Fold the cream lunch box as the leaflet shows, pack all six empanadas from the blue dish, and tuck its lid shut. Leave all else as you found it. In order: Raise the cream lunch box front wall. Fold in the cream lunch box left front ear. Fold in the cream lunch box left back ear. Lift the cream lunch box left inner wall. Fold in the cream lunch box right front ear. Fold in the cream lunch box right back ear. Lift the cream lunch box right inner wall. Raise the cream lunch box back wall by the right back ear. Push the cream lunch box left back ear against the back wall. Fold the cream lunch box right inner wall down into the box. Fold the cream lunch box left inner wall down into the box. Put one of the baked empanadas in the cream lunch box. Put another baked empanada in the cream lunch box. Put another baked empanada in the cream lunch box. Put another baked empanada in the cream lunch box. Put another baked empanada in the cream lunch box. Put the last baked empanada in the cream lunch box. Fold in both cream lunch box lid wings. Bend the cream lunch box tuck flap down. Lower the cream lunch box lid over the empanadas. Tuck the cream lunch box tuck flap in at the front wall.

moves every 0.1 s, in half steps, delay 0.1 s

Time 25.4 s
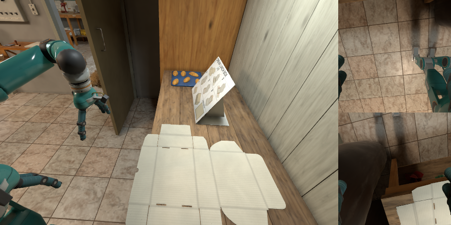C539 R426591277500600500522500598126t500425646i512574647m488574647e375497235 L430598357501600500478500403126t500575645i512426647m488426647e380550412

hold
B500501500
B500503500
B500506501
B501509501
B501511502
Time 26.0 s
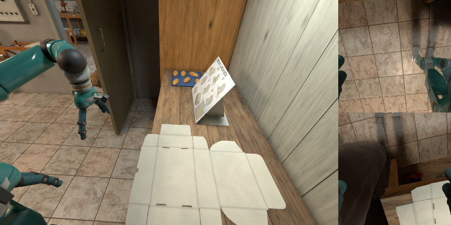C539 R427591279500600500522500598126t500425646i512574647m488574647e376497238 L430598360501600500478500402126t500575645i512426647m488426647e380550414

B501514502
B502517502
B502520503
B502522503
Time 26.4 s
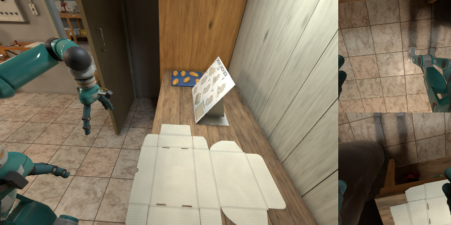C539 R428591285500600500521500598126t500425646i512574647m488574647e379497245 L432598366501600500478500402126t500575645i512426647m488426647e381550422

B502524503
B502526503
B502529504
B502531504
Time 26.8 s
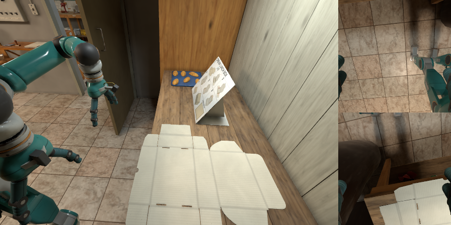C539 R432591297500600500520500598126t500425646i512574647m488574647e382497257 L434598378501600500479500402126t500575645i512426647m488426647e383550433

B502532505
B502534505
B503535505
B503536505
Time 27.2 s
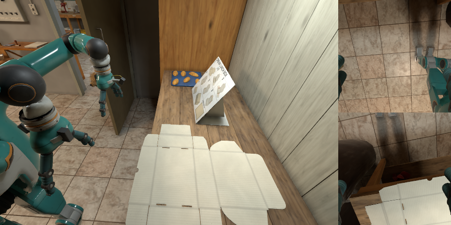C539 R436591315500600500519500598126t500425646i512574647m488574647e387497272 L437598395501600500481500402126t500575645i512426647m488426647e385550449

B503537505
B503538505
B503538505
B503539505
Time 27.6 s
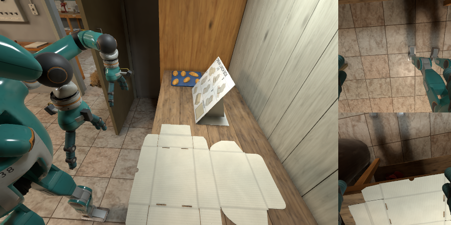C539 R441591333500600500517500599126t500425646i512574647m488574647e392497289 L441598413501600500483500402126t500575645i512426647m488426647e387550466

B503539505
B503539505
B503538505
B503537505
